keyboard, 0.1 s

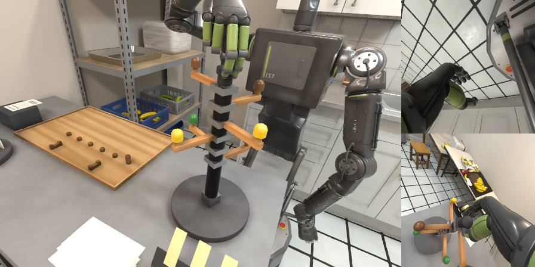R 57 88 396, -1 100 -2, 10 -2 -99, 30, tips 15 23 124, 24 68 125, 6 69 125, -9 40 59, -21 40 53. L 572 866 621, 57 49 65, -2 -79 61, 50, tips 15 -14 125, 21 -79 126, 4 -80 125, -12 -80 122, -28 -82 109. Base. Camera 1327, 4 51 86, 100 -7 0

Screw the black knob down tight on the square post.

R> d1 e10 x15 thumb 0 1 0 L> x1
